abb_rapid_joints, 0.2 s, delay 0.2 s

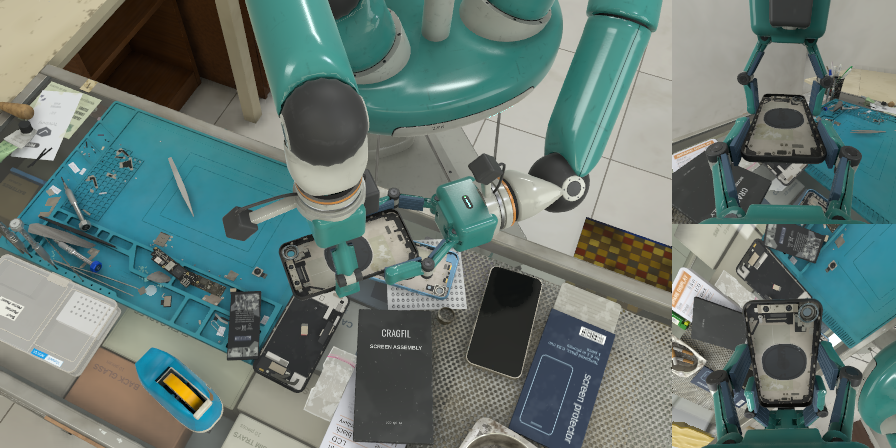R joints 7 25 72 -21 80 86, 520 -350 158, 0 -1 -100, -100 -1 0, 75. L joints -28 63 78 99 57 -138, 520 -296 153, 0 -100 0, -100 0 0, 75. Torso joints 443. Camera 849 -438 802, -49 14 -86, 33 94 -4
T_ROB_R: MoveAbsJ [7.0,25.2,72.3,-20.6,80.3,85.6], vmax, fine, tool0;
T_ROB_R: g_MoveTo 74.8;
T_ROB_L: MoveAbsJ [-28.5,62.9,77.7,98.7,56.6,-138.1], vmax, fine, tool0;
T_ROB_L: g_MoveTo 74.6;
Set_torso [443.3];

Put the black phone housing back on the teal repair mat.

T_ROB_R: MoveAbsJ [6.9,25.2,72.4,-20.7,80.1,85.6], vmax, fine, tool0;
T_ROB_R: g_MoveTo 65.4;
T_ROB_L: MoveAbsJ [-28.5,62.8,77.8,98.8,56.4,-138.1], vmax, fine, tool0;
T_ROB_L: g_MoveTo 95.7;
